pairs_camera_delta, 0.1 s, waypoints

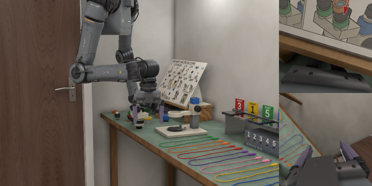R 35 110 1409, 0 99 16, -100 1 -7, 94. L 194 120 2441, 76 30 58, 57 13 -81, 36. Base. Camera 528, 0 -99 -16

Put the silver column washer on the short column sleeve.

R: position x=+0 y=+0 z=+0 | L: position x=-30 y=+3 z=-20 rotation rx=-0.5 ry=-0.1 rz=+0.1 grip=-35 | base forward=+0 left=+0 turn_left=+0.0
